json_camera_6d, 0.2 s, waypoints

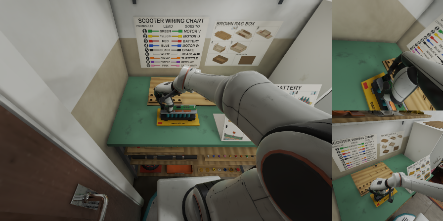R -14 -20 737, -1 65 76, -58 -62 53, 16, tips 24 41 155, 24 93 156, 9 62 105, -14 57 94, -30 56 84. Base. Camera 635, 0 -66 -75
{"arm": {"position": [-0.014, -0.020, 0.737], "rotation": [-0.812, 0.436, -0.388, -0.584, -0.619, 0.526], "gripper": 0.016, "thumb": [0.024, 0.041, 0.155], "index": [0.024, 0.093, 0.156], "middle": [0.009, 0.062, 0.105], "ring": [-0.014, 0.057, 0.094], "little": [-0.030, 0.056, 0.084]}, "base": [0.000, 0.000, 0.000]}

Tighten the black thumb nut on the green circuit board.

{"arm": {"position": [-0.015, -0.020, 0.738], "rotation": [-0.705, 0.526, -0.476, -0.709, -0.541, 0.451], "gripper": 0.016, "thumb": [0.024, 0.041, 0.155], "index": [0.024, 0.092, 0.156], "middle": [0.009, 0.062, 0.105], "ring": [-0.014, 0.057, 0.093], "little": [-0.030, 0.056, 0.084]}, "base": [0.000, 0.000, 0.000]}
